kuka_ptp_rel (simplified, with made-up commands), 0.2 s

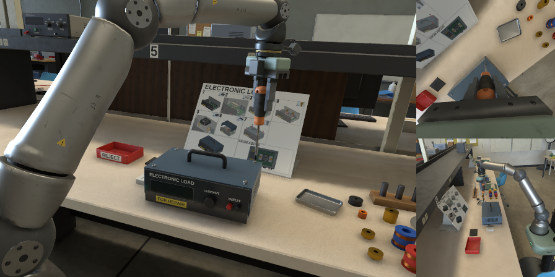R joints 21 27 -16 61 7 92 4, 525 -287 263, 0 0 -100, -62 -78 0, 32. Torso joints 442. Base. Camera -194 -362 388, 91 28 -30, 31 -95 6

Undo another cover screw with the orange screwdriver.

PTP_REL {A1 -3.72, A2 0.38, A3 -6.73, A4 0.47, A5 3.49, A6 0.28, A7 23.34}
GRIP(21.7)
SET_torso({t1 1.3})
